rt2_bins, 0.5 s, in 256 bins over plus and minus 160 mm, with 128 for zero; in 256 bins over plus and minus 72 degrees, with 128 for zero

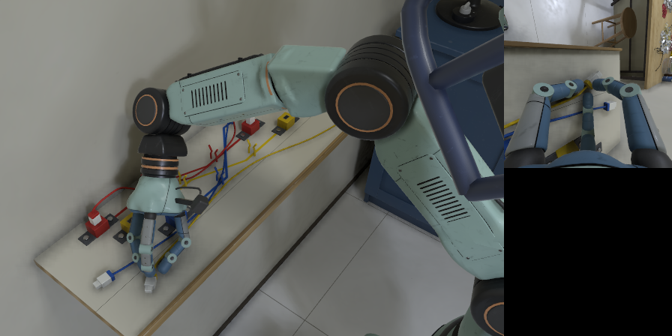R 466 235 17, -30 59 -75, 60 72 33, 16, tips 0 -16 144, 14 8 145, -14 8 145. Base. Camera 65 558 728, 39 -60 -70, -84 -55 0

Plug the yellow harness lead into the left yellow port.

0 128 128 126 128 128 128 249 128 152 118 128 128 128 144 119 120 128 128 128
